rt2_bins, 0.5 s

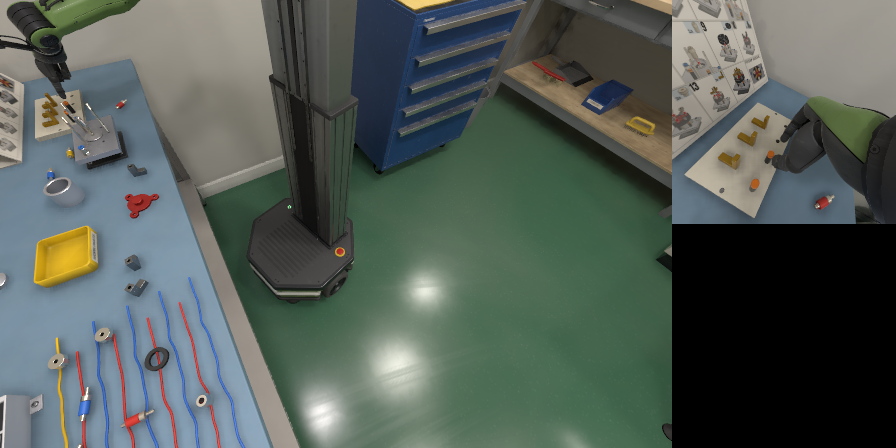R 398 -525 933, 25 -4 -97, -15 -99 0, 14, tips 15 26 125, 15 67 126, 6 44 74, -10 40 66. Base. Camera 388 582 1417, -40 -37 -83, -71 71 2

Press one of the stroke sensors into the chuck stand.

0 135 128 110 127 127 161 218 128 128 128 128 128 128 128 128 128 128 128 128 128 128 128
